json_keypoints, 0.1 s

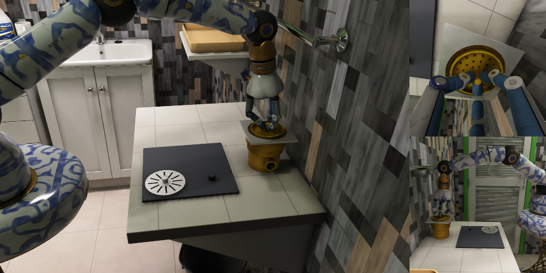R 698 83 127, 16 -4 -99, 94 -29 16, 7, tips 0 -12 146, 11 6 146, -8 5 146. Base. Camera 349 -609 528, 21 84 -50, 97 -24 1
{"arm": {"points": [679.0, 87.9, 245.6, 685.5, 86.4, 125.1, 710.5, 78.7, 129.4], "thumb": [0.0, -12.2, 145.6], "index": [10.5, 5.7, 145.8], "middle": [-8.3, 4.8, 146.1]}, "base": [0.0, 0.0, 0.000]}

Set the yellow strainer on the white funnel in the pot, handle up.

{"arm": {"points": [679.0, 88.0, 233.2, 688.7, 85.6, 113.2, 707.5, 79.8, 116.5], "thumb": [0.0, -2.9, 140.6], "index": [-1.5, -0.4, 138.4], "middle": [4.1, -2.2, 138.7]}, "base": [0.1, 0.1, 0.000]}
